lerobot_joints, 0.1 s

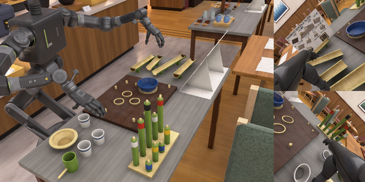R joints 38 77 -45 119 47 -60 50, 446 -357 103, 0 0 -100, 100 -6 0, 96, tips 15 -36 107, 21 129 108, 4 130 109, -13 130 105, -30 122 87. L joints 60 47 -35 77 64 -74 -7, 609 353 175, 0 0 -100, -93 36 0, 96, tips 15 12 123, 21 -106 124, 4 -106 125, -13 -107 122, -28 -104 102. Torso joints 255. Base. Camera 961 -1163 801, -26 80 -54, 96 27 -6
{"right_j1.pos": 37.5, "right_j2.pos": 76.5, "right_j3.pos": -45.2, "right_j4.pos": 119.5, "right_j5.pos": 47.0, "right_j6.pos": -59.8, "right_j7.pos": 50.3, "right_grip.pos": 100, "right_thumb_x.pos": 15.2, "right_thumb_y.pos": -35.5, "right_thumb_z.pos": 107.2, "right_index_x.pos": 21.1, "right_index_y.pos": 128.7, "right_index_z.pos": 107.8, "right_middle_x.pos": 3.8, "right_middle_y.pos": 129.6, "right_middle_z.pos": 109.5, "right_ring_x.pos": -12.5, "right_ring_y.pos": 129.8, "right_ring_z.pos": 105.1, "right_little_x.pos": -29.7, "right_little_y.pos": 122.0, "right_little_z.pos": 87.1, "left_j1.pos": 59.9, "left_j2.pos": 46.7, "left_j3.pos": -34.6, "left_j4.pos": 77.0, "left_j5.pos": 64.2, "left_j6.pos": -73.6, "left_j7.pos": -7.3, "left_grip.pos": 100, "left_thumb_x.pos": 15.0, "left_thumb_y.pos": 12.0, "left_thumb_z.pos": 123.1, "left_index_x.pos": 21.1, "left_index_y.pos": -105.7, "left_index_z.pos": 124.2, "left_middle_x.pos": 4.0, "left_middle_y.pos": -106.2, "left_middle_z.pos": 125.3, "left_ring_x.pos": -12.5, "left_ring_y.pos": -106.9, "left_ring_z.pos": 121.5, "left_little_x.pos": -28.1, "left_little_y.pos": -104.4, "left_little_z.pos": 102.2, "t1.pos": 255.0, "forward.pos": 0.0, "left.pos": 0.0, "turn_left.pos": 0.0}

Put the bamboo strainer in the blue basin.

{"right_j1.pos": 29.3, "right_j2.pos": 90.8, "right_j3.pos": -47.8, "right_j4.pos": 117.8, "right_j5.pos": 53.5, "right_j6.pos": -38.9, "right_j7.pos": 43.4, "right_grip.pos": 100, "right_thumb_x.pos": 15.4, "right_thumb_y.pos": -35.4, "right_thumb_z.pos": 107.5, "right_index_x.pos": 21.0, "right_index_y.pos": 129.2, "right_index_z.pos": 108.3, "right_middle_x.pos": 3.8, "right_middle_y.pos": 129.6, "right_middle_z.pos": 109.4, "right_ring_x.pos": -12.5, "right_ring_y.pos": 129.9, "right_ring_z.pos": 105.7, "right_little_x.pos": -30.4, "right_little_y.pos": 124.2, "right_little_z.pos": 84.0, "left_j1.pos": 59.9, "left_j2.pos": 46.7, "left_j3.pos": -34.7, "left_j4.pos": 76.9, "left_j5.pos": 64.1, "left_j6.pos": -73.6, "left_j7.pos": -7.3, "left_grip.pos": 100, "left_thumb_x.pos": 15.0, "left_thumb_y.pos": 12.0, "left_thumb_z.pos": 123.1, "left_index_x.pos": 21.1, "left_index_y.pos": -105.7, "left_index_z.pos": 124.2, "left_middle_x.pos": 4.0, "left_middle_y.pos": -106.2, "left_middle_z.pos": 125.3, "left_ring_x.pos": -12.6, "left_ring_y.pos": -106.9, "left_ring_z.pos": 121.5, "left_little_x.pos": -28.2, "left_little_y.pos": -104.4, "left_little_z.pos": 102.2, "t1.pos": 255.0, "forward.pos": 0.0, "left.pos": 0.0, "turn_left.pos": 0.0}
